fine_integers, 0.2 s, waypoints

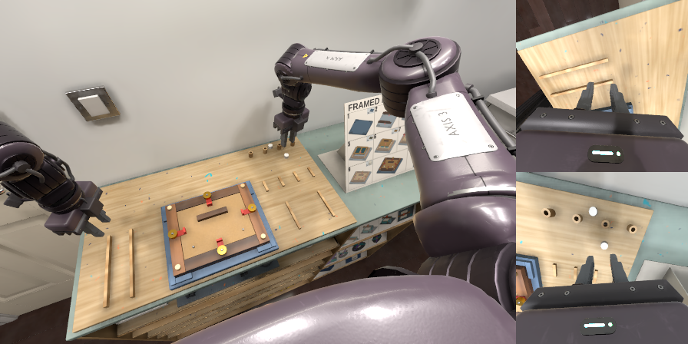R 619 -322 101, 0 1 -100, 27 -96 -1, 28. L 487 266 117, 0 0 -100, 94 -33 0, 28. Base. Camera 129 -27 632, 58 -22 -78, -35 -94 0
61945,-32245,10147,-31059,-4246,11,2840,48708,26592,11680,-25614,-18167,6,2848,0,0,0

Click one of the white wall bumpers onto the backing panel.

62306,-32587,7693,-31118,-4221,-61,2840,48700,26567,11704,-25659,-18119,-50,2848,-38,51,5
